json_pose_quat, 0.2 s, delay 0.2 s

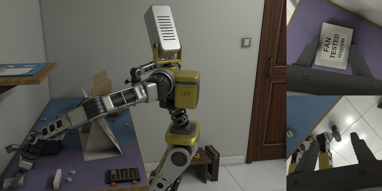R 300 -290 117, 0 0 -100, -17 -99 0, 60. L 588 550 18, 44 32 -84, 58 -81 0, 55. Base. Camera -205 1342 685, 26 -92 -29, -96 -27 -1
{"right": {"position": [0.300, -0.290, 0.117], "rotation": [0.001, -0.996, 0.086, 0.000], "gripper": 0.060}, "left": {"position": [0.588, 0.550, 0.018], "rotation": [0.087, -0.914, -0.292, -0.269], "gripper": 0.055}, "base": [0.000, 0.000, 0.000]}

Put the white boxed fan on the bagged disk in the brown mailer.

{"right": {"position": [0.301, -0.289, 0.117]}, "left": {"position": [0.588, 0.550, 0.028], "rotation": [0.086, -0.914, -0.291, -0.269], "gripper": 0.051}}
